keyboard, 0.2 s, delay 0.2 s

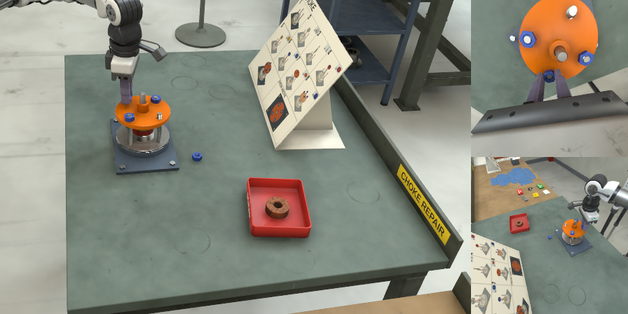R -191 769 1165, 0 100 0, -2 0 -100, 21. Base. Camera 896, 6 62 78, 100 -10 0

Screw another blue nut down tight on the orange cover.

> e1 z15
